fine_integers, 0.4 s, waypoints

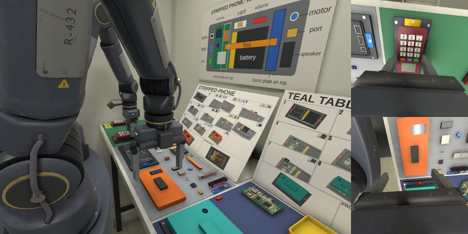R 284 -142 91, 0 0 -100, 100 -1 0, 110. L 337 306 30, 0 0 -100, 0 100 0, 59. Base. Camera 114 -512 348, 48 83 -28, 87 -50 3
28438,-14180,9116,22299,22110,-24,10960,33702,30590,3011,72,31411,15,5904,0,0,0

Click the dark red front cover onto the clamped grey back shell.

28470,-14150,9160,22331,22048,14,10960,33665,30585,3241,73,31427,-31,4905,37,-4,-9
